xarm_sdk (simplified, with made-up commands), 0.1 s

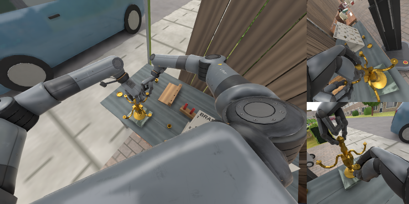R 505 -148 162, -67 22 -71, 31 95 1, 3, tips 17 37 123, 24 55 124, 6 59 124, -14 43 56. L 448 -53 239, 0 0 -100, 80 60 0, 20, tips 22 -29 123, 25 -65 125, 6 -66 124, -14 -42 56. Base. Head -23 59. Camera 112 -26 750, 47 -20 -86, -39 -92 0
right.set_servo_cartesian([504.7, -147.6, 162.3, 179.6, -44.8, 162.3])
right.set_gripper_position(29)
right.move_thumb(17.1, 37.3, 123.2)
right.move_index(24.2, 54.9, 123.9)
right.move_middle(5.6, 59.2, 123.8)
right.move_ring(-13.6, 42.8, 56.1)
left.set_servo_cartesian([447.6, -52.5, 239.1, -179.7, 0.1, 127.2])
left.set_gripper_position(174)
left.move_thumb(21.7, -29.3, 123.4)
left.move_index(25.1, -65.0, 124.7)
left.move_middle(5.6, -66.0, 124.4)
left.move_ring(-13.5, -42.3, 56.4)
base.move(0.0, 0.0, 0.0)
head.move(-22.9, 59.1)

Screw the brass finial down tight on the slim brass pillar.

right.set_servo_cartesian([504.9, -147.6, 161.1, 179.6, -44.8, 161.8])
right.set_gripper_position(0)
right.move_thumb(17.9, 49.1, 119.3)
right.move_index(24.2, 50.9, 122.7)
right.move_middle(5.6, 52.5, 121.0)
right.move_ring(-13.4, 42.4, 56.4)
left.set_servo_cartesian([448.5, -53.1, 239.6, -179.8, 0.1, 126.4])
left.set_gripper_position(42)
left.move_thumb(12.7, -58.3, 111.4)
left.move_index(24.1, -47.1, 118.1)
left.move_middle(5.6, -51.2, 118.3)
left.move_ring(-13.5, -42.4, 56.3)
